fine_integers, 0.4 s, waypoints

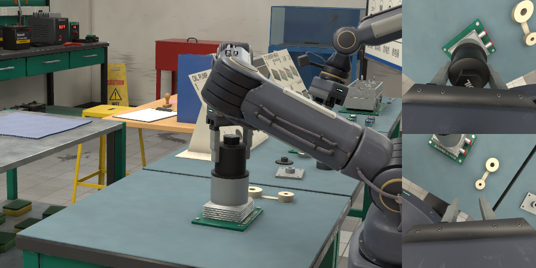R 357 -176 198, 24 23 -94, 69 -73 0, 41. L 484 21 151, 0 0 -100, -55 -83 0, 71. Camera -162 1373 514, 46 -86 -21, -88 -48 3
35673,-17558,19814,-27706,-10983,-4652,4143,48377,2132,15106,-30076,9038,19,7116

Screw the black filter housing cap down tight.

35669,-17569,19820,-27708,-10985,-4651,4143,48320,2219,15039,-27849,14554,11,6840
